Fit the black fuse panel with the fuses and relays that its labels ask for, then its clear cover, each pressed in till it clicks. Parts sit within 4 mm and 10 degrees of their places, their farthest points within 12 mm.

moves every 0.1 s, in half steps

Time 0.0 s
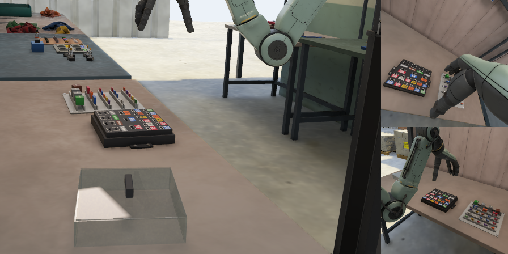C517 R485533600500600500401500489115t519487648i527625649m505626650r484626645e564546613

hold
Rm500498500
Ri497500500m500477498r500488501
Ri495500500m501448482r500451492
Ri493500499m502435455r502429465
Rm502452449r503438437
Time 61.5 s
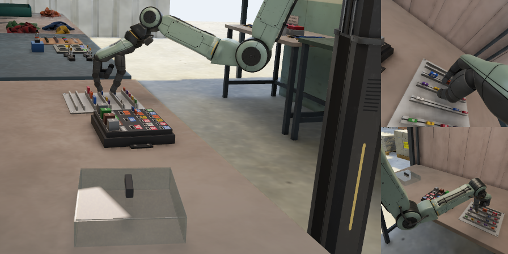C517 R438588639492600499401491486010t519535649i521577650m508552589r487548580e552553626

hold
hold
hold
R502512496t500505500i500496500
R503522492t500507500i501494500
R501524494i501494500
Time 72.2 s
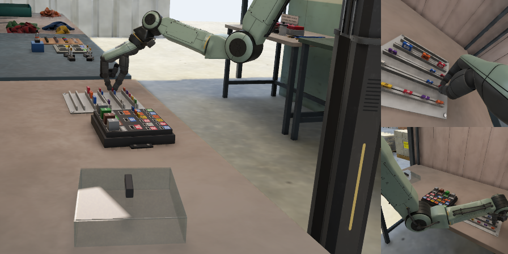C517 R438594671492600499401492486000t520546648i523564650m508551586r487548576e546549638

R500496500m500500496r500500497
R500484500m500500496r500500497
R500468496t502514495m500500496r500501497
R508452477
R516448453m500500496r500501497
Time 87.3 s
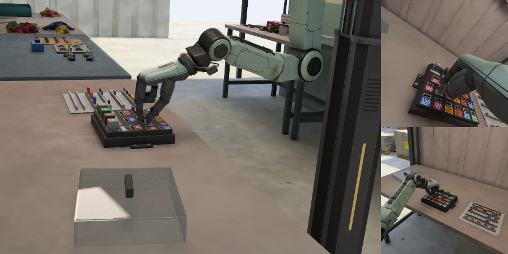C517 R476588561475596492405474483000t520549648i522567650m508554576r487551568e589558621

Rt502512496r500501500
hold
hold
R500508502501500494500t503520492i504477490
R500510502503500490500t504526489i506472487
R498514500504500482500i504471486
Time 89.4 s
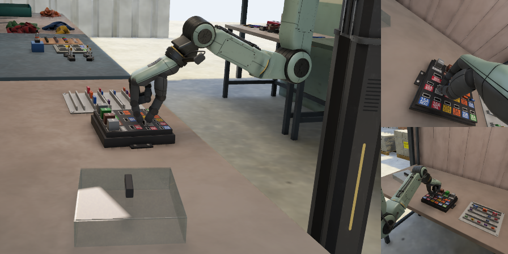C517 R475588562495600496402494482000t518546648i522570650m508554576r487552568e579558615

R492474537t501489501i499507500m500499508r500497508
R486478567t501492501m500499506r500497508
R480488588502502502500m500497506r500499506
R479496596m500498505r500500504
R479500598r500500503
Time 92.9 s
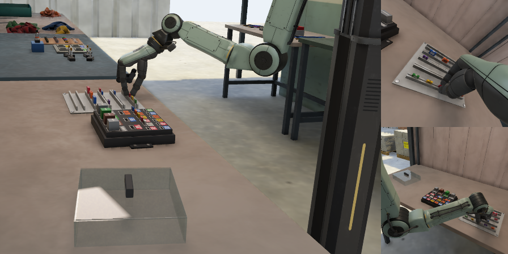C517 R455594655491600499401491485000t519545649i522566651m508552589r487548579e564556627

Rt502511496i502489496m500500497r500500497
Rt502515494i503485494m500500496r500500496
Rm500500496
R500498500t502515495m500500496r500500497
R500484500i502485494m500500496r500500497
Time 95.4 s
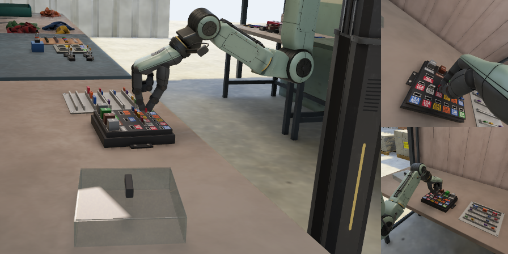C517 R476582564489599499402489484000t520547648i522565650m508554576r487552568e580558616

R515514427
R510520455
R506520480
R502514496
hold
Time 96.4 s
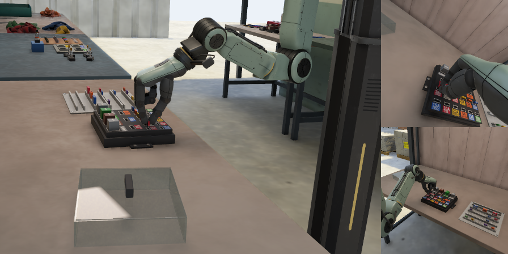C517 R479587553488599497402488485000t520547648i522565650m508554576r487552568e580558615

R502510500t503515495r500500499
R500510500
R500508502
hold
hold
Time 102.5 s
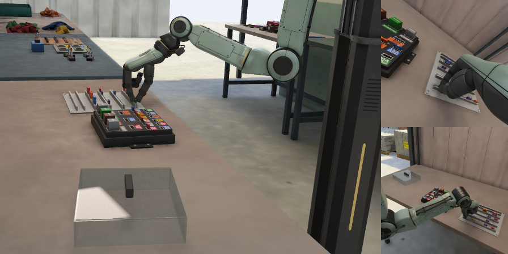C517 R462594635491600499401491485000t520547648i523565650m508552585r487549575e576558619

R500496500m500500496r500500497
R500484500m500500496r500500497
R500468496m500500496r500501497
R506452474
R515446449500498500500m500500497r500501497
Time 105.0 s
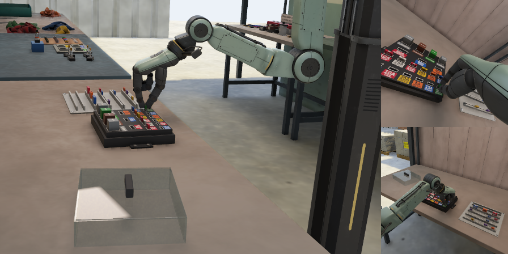C517 R473588597489599499401489487000t520547648i523565650m508554576r487552568e590558618

R502508500500500498500t503517494i502482493
R502510500500500496500t504526489i504473488
R500514500501500492500t505528488i505472487
R500518502501500490500i506472486
R502520502503500490500
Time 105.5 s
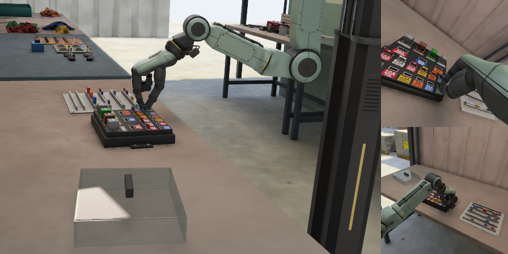C517 R473589597494600500401494487000t519548648i522565650m508554576r487552568e588558618

R502522500503500490500
R502524500
R504524500
Rt504528488
hold
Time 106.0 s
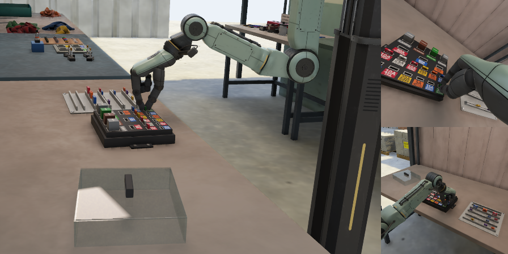C517 R473590597496600500401496487000t519549648i522565650m508554576r487552568e586558618

hold
R502516502t503521492i504478491m500500499r500500499
R502510502t503514495i503484494
R500504500t502510497i502488496
R500500500t501507498i501491497
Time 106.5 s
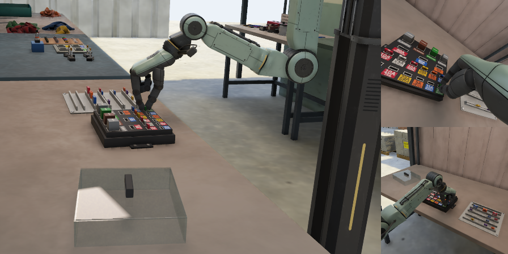C517 R473589597497600501401497487000t519548648i522566650m508554575r487552567e585558618

R500494500t501505499i501493498
R500488500t501504499i501495499m500500501r500499501
Rt501503499i500496499m500500503r500499503
R500492500i500497499m500499505r500499504
Rt500502499m500499505r500499504
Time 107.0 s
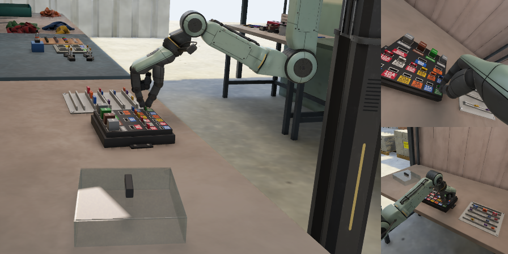C517 R473588597497600501401497487000t520548648i522564650m508553579r487551570e584558617

Rm500499505r500499504
Rr500499503
Rt500497501i499502500m500500504r500499504
R500500500t500492501i499508500m500500505r500499505
Rt500488501i498511500m500500506r500499506
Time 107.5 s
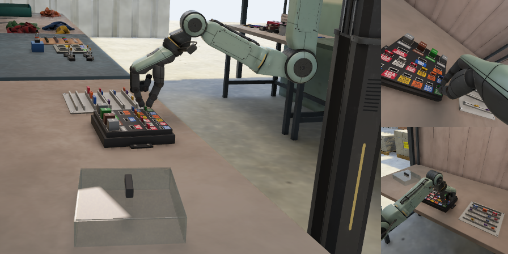C517 R473588597497600501401497487000t519544649i522568650m508552586r487549577e584558617

Ri499510500
Rt500494500
hold
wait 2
R500498500
hold
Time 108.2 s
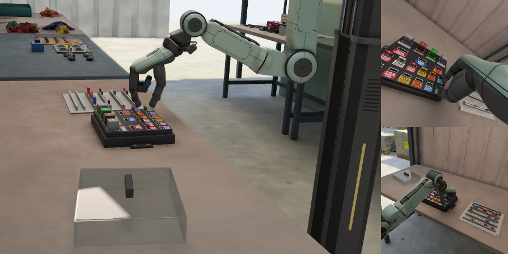C517 R473587597497600501401497487009t519536649i521576650m508552589r487549580e584558617

R500496500
R500494502
R497486508
R490480519
R475484550
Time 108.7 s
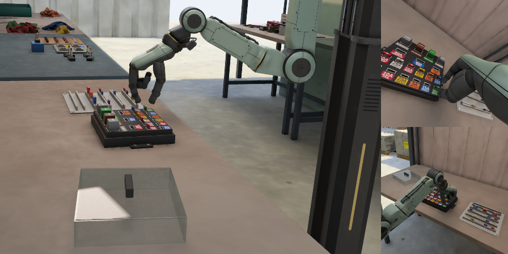C517 R472584599497600501401497487009t519536649i521576650m508552589r487549580e583558617

R462492579500498502500
R455496594
R453498598500500504500
R453500598
R453500598500500502500
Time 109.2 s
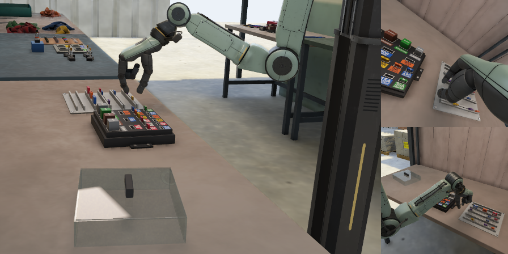C517 R460583623495600500401495486009t519536649i521576650m508552589r487549580e571557619

R453500598500500502500
R452500600500500504500
R455500598
R455502596502500504500
R457506588
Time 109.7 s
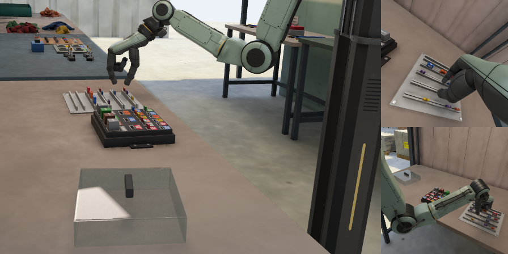C517 R447584650493600499401493485009t519536649i521576650m508552589r487549580e556554628

R463512575
R477520548
R490522523502502502500
R497514506
hold
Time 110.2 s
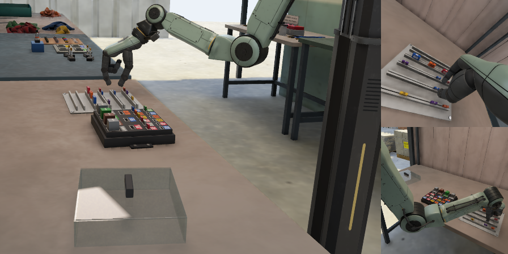C517 R441588662492600499401492486009t519536649i521576650m508552589r487549580e550551634

hold
hold
R498512496t500502500
R499522494t500506500i500496500
R501524494
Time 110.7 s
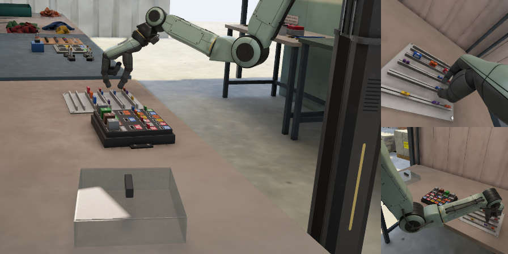C517 R441591662492600499401492486007t519538649i521576650m508552589r487549580e551552633

R500520496t500505500
R500514498t500504500i500496500
R500508500t500504500i500496500
Rt500504500
Rt500505500i501496500
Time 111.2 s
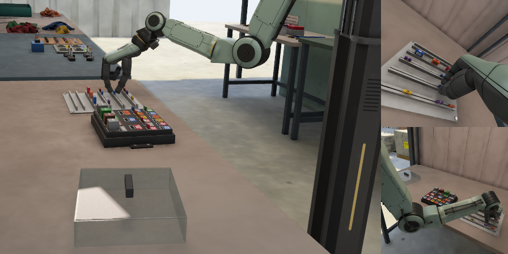C517 R441594661491600499401491486000t520545649i521569650m508552589r487549580e551552633

Rt500505500i501496500
Ri501496500
Rt500503499i500497499
R500502500t501509496i501491496m500500497r500500497
Rt501514494i502486494m500500496r500500496
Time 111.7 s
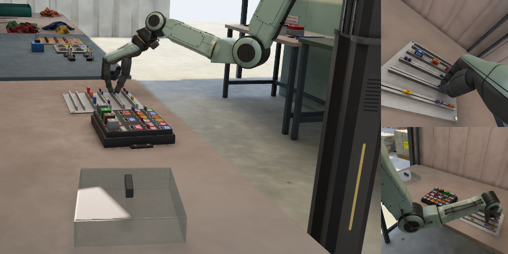C517 R441594661491600500401491486000t520548649i522567650m508552589r487549579e551552633

Rt501514494
R500498500m500500496r500500496
R500484500t502514495m500500496
R502468496m500500496r500500497
R510454481m500500496r500501497
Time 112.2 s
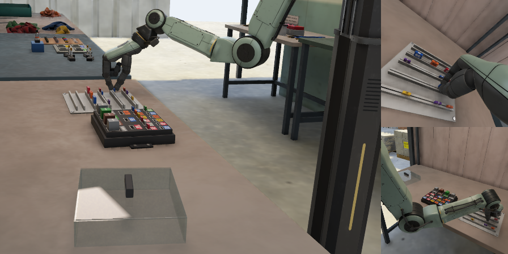C517 R441591661491600500401491486000t519549648i522567650m508553582r487549573e551552633

R520448460498498502500
R532462437498498504500m500500496r500501497
R540480419498500504500
R545494410498500504500m500501497r500501497
R545498410498498504500
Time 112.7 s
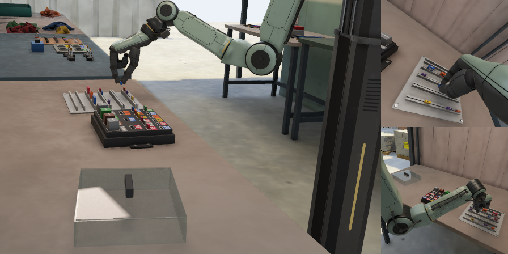C517 R450582643488599498402488486000t519549648i522567650m508553577r487550569e562556625

R545502410496498504500
R543502410495498506500r499501499
R543502412
R545500410498500504500
R545500410495498506500
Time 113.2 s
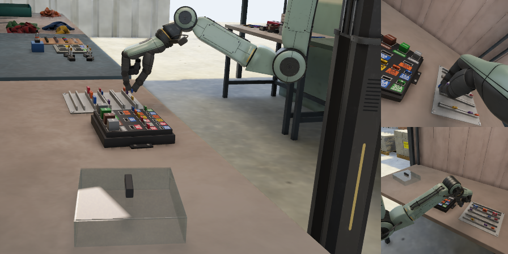C517 R462582618484599497403483485000t519549648i522567650m508554576r486551567e581558617

R545502410495498506500
R545502412496498504500
R542502414496498504500
R538508421498498504500
R532516435498500504500
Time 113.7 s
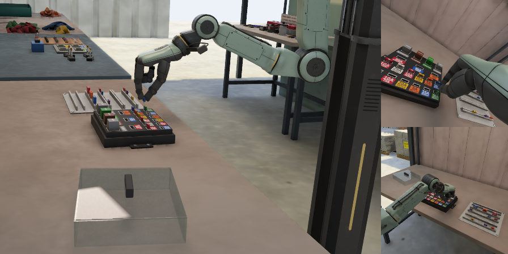C517 R473583594479598494404478484000t520549648i522567650m508554576r486551567e595557619

R520522462
R507522485
R502514496498498500500
hold
hold
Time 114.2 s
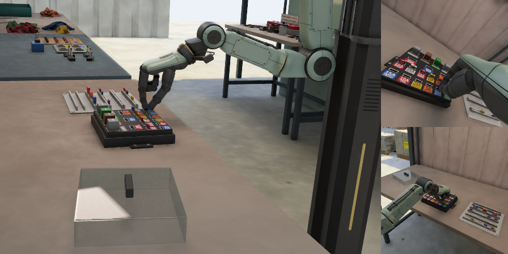C517 R476587589478597493404477484000t520549648i522567650m508554576r486551567e599557621

R500500500
hold
R500502500500500504500
R502502500499502508500
R504504498
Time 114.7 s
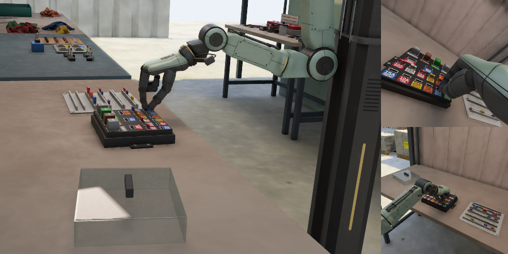C517 R476587589475596493405474485000t520549648i522567650m508554576r486551567e601556621

R502504498
hold
hold
hold
hold
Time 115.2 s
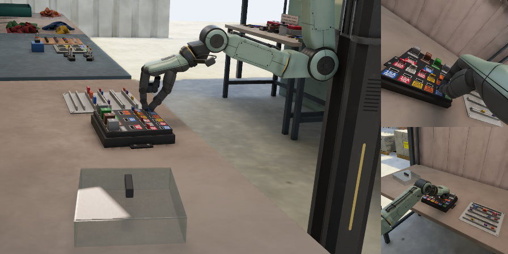C517 R476588589475596493405474485000t520549648i522567650m508554576r486551567e601556622

R500496500
R500492500
R500490500
R500490500
hold
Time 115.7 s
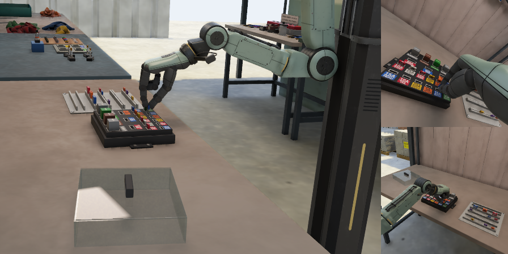C517 R476586589475596493405474485000t520549648i522567650m508554576r486551567e601556621

hold
hold
R498500500 B499500500
R492500501t503513496i502486495 B497500500
R486500501 B494500500
R482498500 B491500501
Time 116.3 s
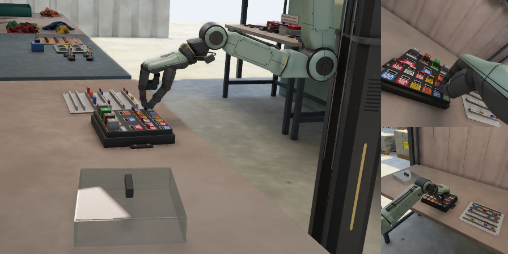C517 R476586589475596493405474485000t520548648i522566650m508554576r486551567e600557621

R478498498 B488500501
R476500498 B487500501
R474500500 B486500501
R472500499 B486500501
R474500500 B487500501
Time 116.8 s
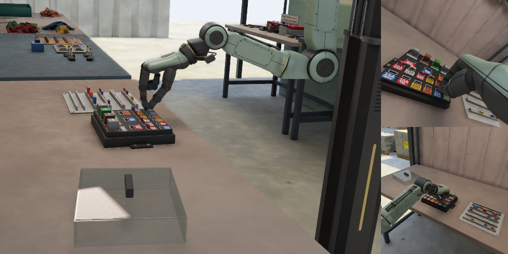C517 R476586589475596493405474485000t520548648i522566650m508554576r486551567e601558619

R480498500 B490500501
R484500502 B492500500
R488500503 B495500500
R494500501
hold
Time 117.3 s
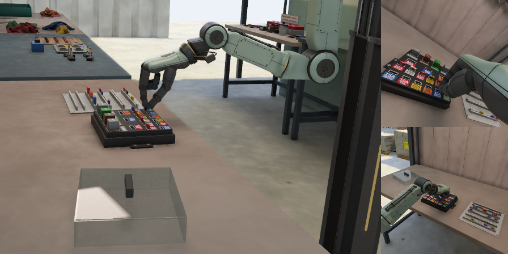C517 R476585588475596493405474485000t520548648i522566650m508554576r486551567e601558618

hold
R500500502
hold
hold
hold
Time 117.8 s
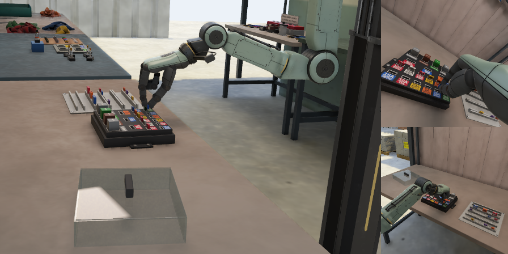C517 R476585589475596493405474485000t520548648i522566650m508554576r486551567e601558618

R500500498
hold
hold
R502506500500500504500
R506510503499500508500
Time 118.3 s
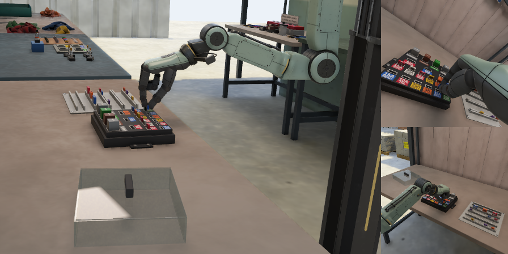C517 R476586589473596492405472485000t520548648i522566650m508554576r486551567e601558618

hold
hold
hold
hold
hold
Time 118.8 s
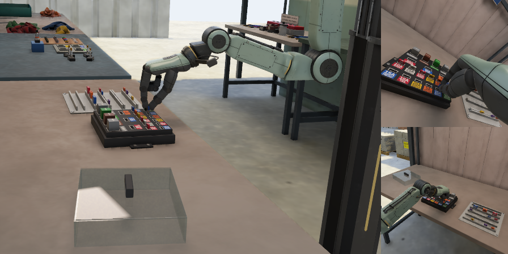C517 R476587589471595492406470485000t520548648i522566650m508554576r486551567e603558619

R498504500
R498506500500498498500
R498508500
R498510498
R500510500
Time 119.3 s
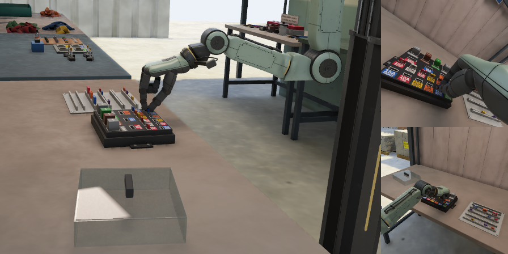C517 R476588589472596492406471484000t520549648i522567650m508554576r486551567e603558619

R502510500
hold
R500510500
hold
hold
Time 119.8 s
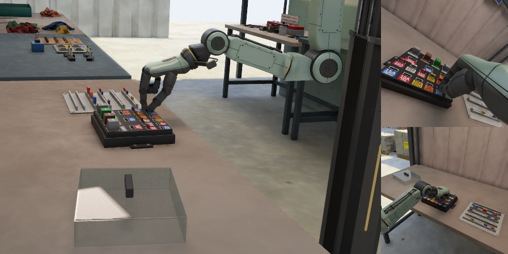C517 R476588589472596492406471484000t520549648i522567650m508554576r486551567e603558619

R500510500501500494500t502516494i503483493
R500512500501500488500t504525489i505474488
R498516500504500482500t504526488i505472486
R498520500506500476500
R498524500504500476500
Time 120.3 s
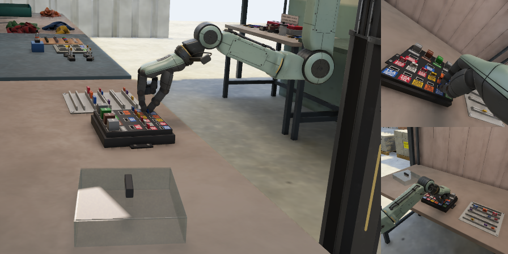C517 R476589589484599494403483484000t520551647i523568650m508554576r486551567e597558617

R500526500504498480500
R504526500503498486500t503525489
R504526500
hold
hold
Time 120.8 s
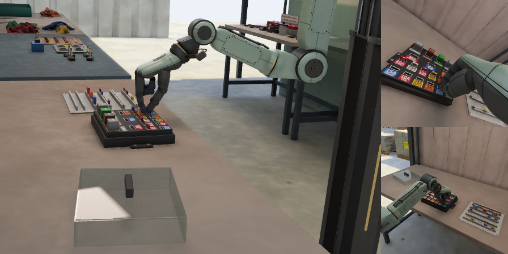C517 R476589589490599495402489483000t520552647i524569650m508554576r486551567e592558617

R504520500t502518492i502476490m500501499
R502514500t501511496i501483494
R502508500t501507498i501487496
R502502502t502505499i502490497
R502498502t501503499i501493498
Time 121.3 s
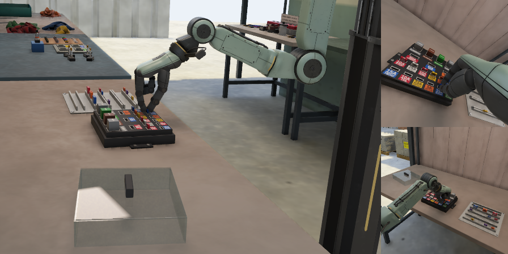C517 R476589589491599495402490483000t519550648i522569650m508555575r486551567e591558616

R502494502t501502499i501495498m500499501r500500501
Rt500502499i500497499m500499503r501499502
Rt500502500m500499505r501499503
Ri500499500m500499505r500499504
R500498500t500502500m500499505r500499504
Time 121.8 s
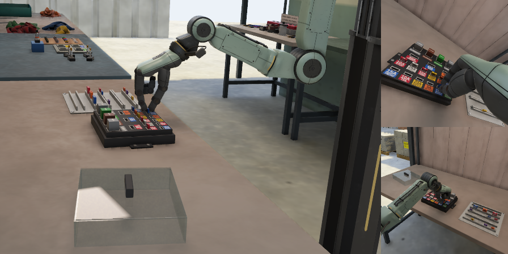C517 R476588589492600495402491483000t519548649i522569650m509553580r486550571e591558616

Rm500499504r500499504
Rt500501499m499500503r500499503
R500502500t501509497i501493498m499500502
R500508500t503519492i503484494m499500500r500500499
R500512500t504529487i505474489m500500497r500501497
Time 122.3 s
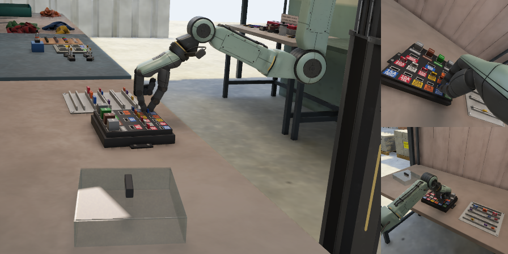C517 R476589589491599495402490483000t519550648i522568650m508552584r486549574e591558616

R502516500t504529487i505472488
R504520500t504527487i505472487m501500496r500501497
R506524503t504526488m500500496r500501497
R506526503t504524488i505470486r500501497
Rt504523490m500501497r500501497
